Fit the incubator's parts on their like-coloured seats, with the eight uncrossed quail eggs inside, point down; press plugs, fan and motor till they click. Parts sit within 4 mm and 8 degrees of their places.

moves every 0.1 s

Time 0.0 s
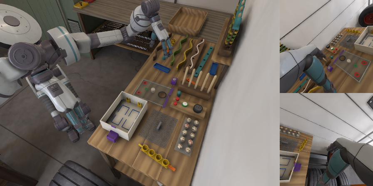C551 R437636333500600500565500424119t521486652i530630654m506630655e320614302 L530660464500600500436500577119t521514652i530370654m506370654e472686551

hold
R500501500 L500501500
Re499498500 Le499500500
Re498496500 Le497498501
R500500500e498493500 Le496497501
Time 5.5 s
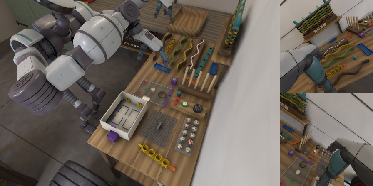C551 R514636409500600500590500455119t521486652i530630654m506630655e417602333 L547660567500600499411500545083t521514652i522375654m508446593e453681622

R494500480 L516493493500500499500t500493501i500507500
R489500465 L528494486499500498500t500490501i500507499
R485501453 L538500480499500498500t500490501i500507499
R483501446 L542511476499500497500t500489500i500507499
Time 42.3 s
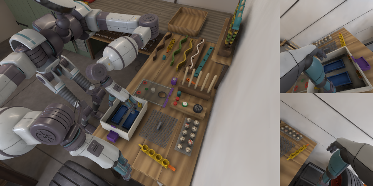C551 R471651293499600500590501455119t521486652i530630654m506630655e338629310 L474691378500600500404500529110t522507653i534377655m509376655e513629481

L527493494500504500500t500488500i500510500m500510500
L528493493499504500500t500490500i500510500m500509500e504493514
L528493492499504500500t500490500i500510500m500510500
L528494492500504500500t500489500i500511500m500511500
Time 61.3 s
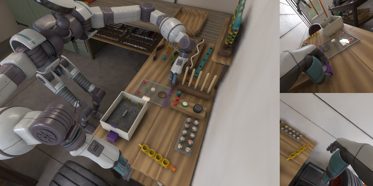C551 R472651293499600500590501455119t521486652i530630654m506630655e338629310 L559711450501600500543500590036t521469653i533413654m508413654e513647566

L500482500
L500486500
L500491500
L500495500
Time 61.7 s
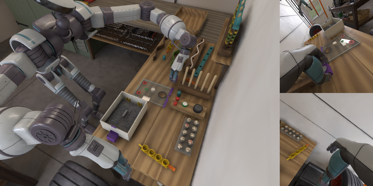C551 R471651293499600500590501455119t521486652i530630654m506630655e338629310 L559705450501600500543500590035t521469653i533413654m508413654e513645566

hold
hold
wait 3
L491494494500497500500
L482488487500492500500e498490506
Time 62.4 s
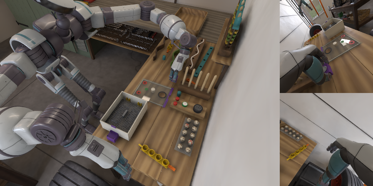C551 R472651293499600500590501455119t521486652i530630654m506630655e338629310 L558705449501600500542500591035t521469653i533413654m508413654e513645566

L472481478500487500500e498484507
L465478472500484500500e498483506
L461478467499483500500e499484503
L461480465499483500500e501483497
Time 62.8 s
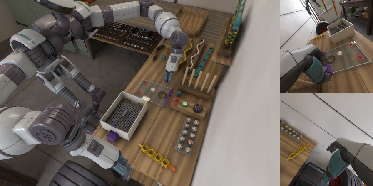C551 R471651293499600500590501455119t521486652i530630654m506630655e338629310 L544697438501600500522500598035t521469653i533413654m508413654e512638568

L461483463499484500500e504483489
L461484462499484500500e506483483
L461486460499484500500t503463487e507483479
L462487459499485500500e508483473
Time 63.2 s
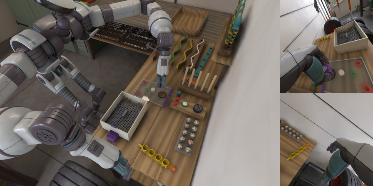C551 R471651293499600500590501455119t521486652i530630654m506630655e338629310 L528690423501600500499500600035t521469653i533413654m508413654e515631562

L463489458499486500500e509482466
Re501504499 L463492459499486500500e509484462
L464492458499485500500t503464488i499519495m500517494e509484458
L464490457499485500500
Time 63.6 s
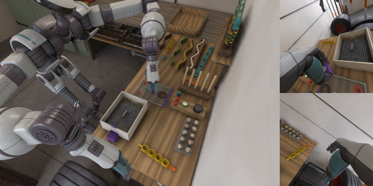C551 R472651293499600500590500455119t521486652i530630654m506630655e338630310 L513686405502600499478501598036t521469653i533414654m508413654e518624546

L463494458500486500500
L464492457499486499500t503465488i498518495e504489445
L464492457499486499500t504466489i497517495m499516494e501488441
L464492457500486500500t504467489e498486439
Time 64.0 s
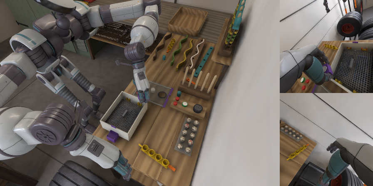C551 R472651293499600500590501455119t521486652i530630654m506630655e338630310 L498683388502600499459502591036t521469653i534414654m509413654e520619524

L464492457500486500500e495489437
L464492457500486499500e491487436
L464493457500486499500e487488435
L465491457499486499500t504466489e483487436
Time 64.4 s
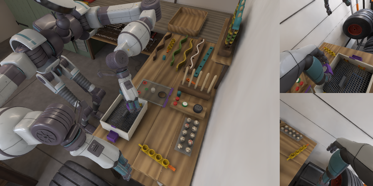C551 R472651293499600500590501455119t521486652i530630654m506630655e338630310 L483680370502600500442502581036t521469653i533414654m509413654e516614498

L464493457499486499500e480490437
L463496457500486499500e475491435
L463501457500485500500e472496436
L464506459500485499500e469502437
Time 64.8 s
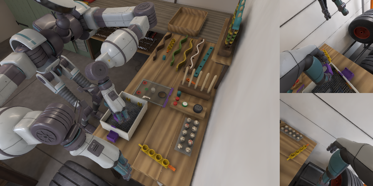C551 R471651293499600500590501455119t521486652i530630654m506630655e338630310 L468678353502600499426502567036t521469653i533414654m509413654e506611471

L468518464500485499500e474530442
L472529472499486499500e480553452
L483540486499489500500e488554469
L493539497500493499500
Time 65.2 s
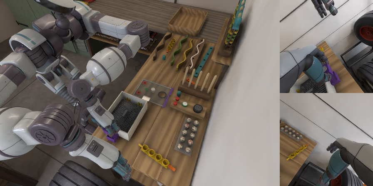C551 R471651293499600500590501455119t521486652i530630654m506630655e338629310 L456689341503600500414503552036t521469653i533414654m509413654e497627452

L500532504500497499500e501531498
L501520505e503531502
L502512504e503523503
L501506502500500500500
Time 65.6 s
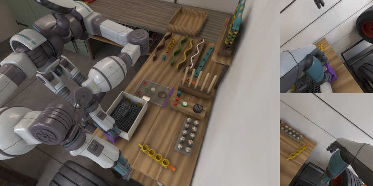C551 R471651293499600500590501455119t521486652i530630654m506630655e338630310 L457699343504600500413503549036t521469653i533414654m509413654e498638451

hold
L500501500
hold
L500500501
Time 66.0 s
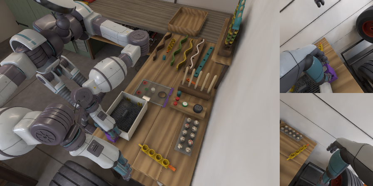C551 R471651293499600500590501455119t521486652i530630654m506630655e338630310 L457699343504600500413503549036t521469653i533414654m509413654e498639452

hold
hold
hold
L501501500505499502500
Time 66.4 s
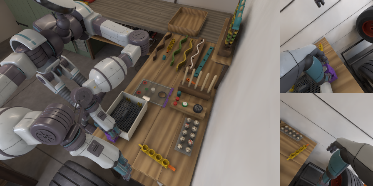C551 R471651293499600500590501455119t521486652i530630654m506630655e338630310 L457699343503600500413503549036t521469653i533414654m509413654e498639452

L503502500510498504500
L504502500512498505500
L504502500510498504500
L502503500506499502500
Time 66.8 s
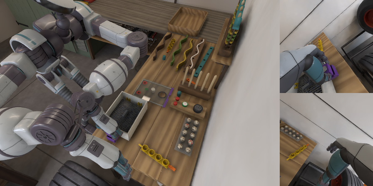C551 R471651293499600500590501455119t521486652i530630654m506630655e338630310 L458700344497599515412490546036t521469653i533414654m509413654e495639448

L501504500
L500505500
L500504500
L500502499
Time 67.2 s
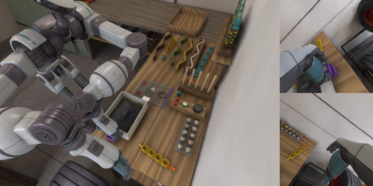C551 R471651293499600500590501455119t521486652i530630654m506630655e338630310 L458702344497599516412490546036t521469653i533414654m509413654e495640448

L501500498
L502500496
L502500496
hold
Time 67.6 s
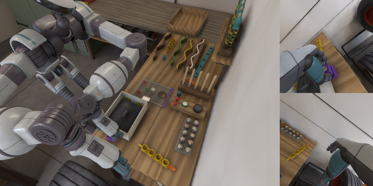C551 R471651293499600500590501455119t521486652i530630654m506630655e338630310 L459702343497599516412490546036t521469653i533414654m509413654e494640447

L499500499499500500500
L498500502496500499500
L498501504492500498500
L498501506489500497500t504465488i499518495m499517494e511500515
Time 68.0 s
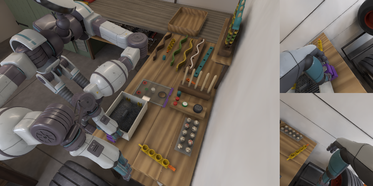C551 R471651293499600500590501455119t521486652i530630654m506630655e338630310 L458703343499600509411495546036t521469653i533414654m509413654e496641449

L497502506488500497500
L498502504492500497500
hold
hold
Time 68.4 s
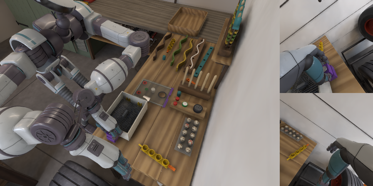C551 R471651293499600500590501455119t521486652i530630654m506630655e338629310 L458703344502600499411502546036t521469653i534414654m509413654e498641453

hold
hold
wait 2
L500494500t505466489m499516494
L500488500501500500500
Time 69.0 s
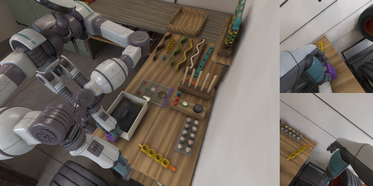C551 R471651293499600500590501455119t521486652i530630654m506630655e338630310 L458703344502600500411502546036t521469653i534414654m509413654e498641453

L501489498505499501500
L501496496511499503500
L501500495513498503500
L500501495512498503500
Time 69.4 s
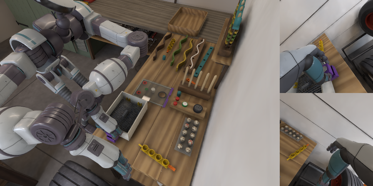C551 R471651293499600500590501455119t521486652i530630654m506630655e338629310 L458700344499599512411494545036t522470653i534414654m509413654e495639448

L500503498508499502500
L501504500e497498496
L501505501
L500503500
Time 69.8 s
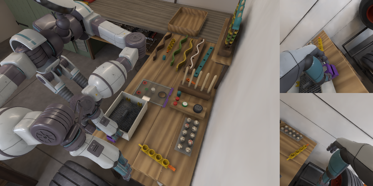C551 R471651293499600500590501455119t521486652i530630654m506630655e338630310 L458702343497598519410489543036t522470653i534414654m509413654e493639446

L500502498
L500501497
L501500496
L501500497
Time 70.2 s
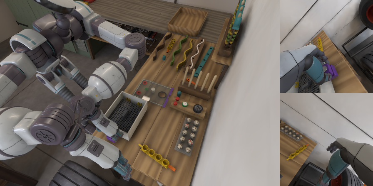C551 R471651293499600500590501455119t521486652i530630654m506630655e338630310 L458702342497598519410489543036t522470653i534414654m509414654e493639445

L501499498
L500500499499500500500
L499500501496500499500
L498501504492500497500
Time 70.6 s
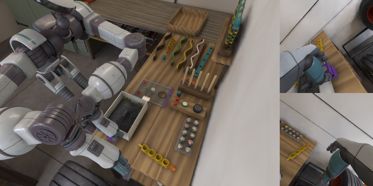C551 R471651293499600500590501455119t521486652i530630654m506630655e338630310 L459702342497598518410489543036t522470653i534414654m509414654e493639446

L497502506488500496500
L497502506488500496500
L499502504492500498500
hold
